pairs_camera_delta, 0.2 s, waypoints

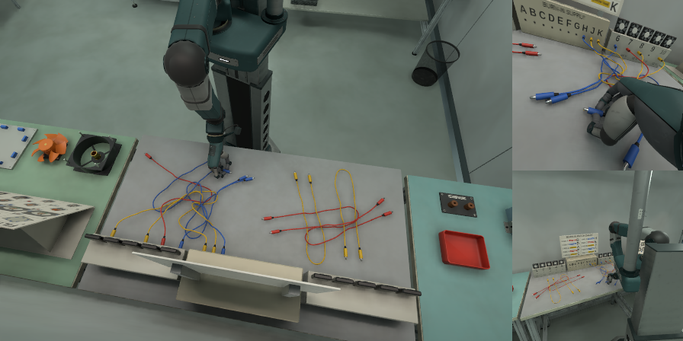R -119 8 1054, 37 59 71, -50 78 -38, 1, tips 17 34 106, 19 57 107, 6 44 68. Base. Camera 943, -1 -44 -90

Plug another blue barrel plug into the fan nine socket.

position x=+3 y=+3 z=-1 rotation rx=-4.3 ry=+8.2 rz=+2.7 grip=-1 thumb thumb_x=+0 thumb_y=+1 thumb_z=-1 index index_x=+0 index_y=-3 index_z=+0 middle middle_x=+0 middle_y=+0 middle_z=+0 | base forward=+0 left=+0 turn_left=+0.0
